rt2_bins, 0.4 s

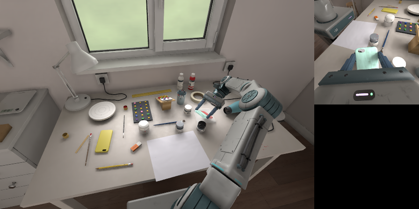R 505 -232 846, -37 75 -55, 90 44 0, 69. Base. Head -11 42. Camera 5 133 1420, 72 -14 -67, -20 -98 0

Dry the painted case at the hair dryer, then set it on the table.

0 129 128 128 128 128 137 104 128 128 128 128 128
